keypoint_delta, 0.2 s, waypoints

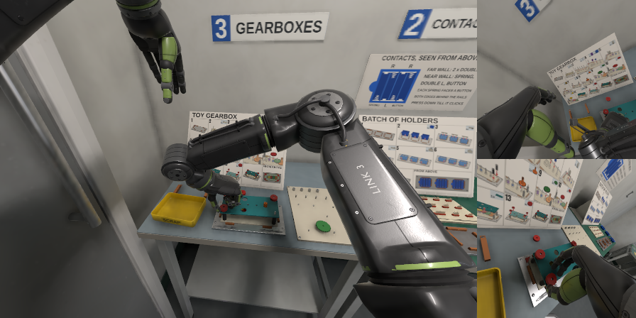R -41 383 385, 2 100 1, 86 -2 50, 26, tips 15 24 124, 24 68 125, 4 62 123, -10 40 66, -22 39 59. L -136 57 388, -1 100 -1, 9 -1 -100, 96, tips 15 12 123, 21 -106 124, 4 -106 125, -13 -107 122, -28 -104 102. Base. Camera 446, 0 50 87, 100 0 0

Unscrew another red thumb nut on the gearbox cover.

R494502502491500524512499469t500501500i500500500m502508502r500500500l500500500 L493502502501499500501499500 B500500502
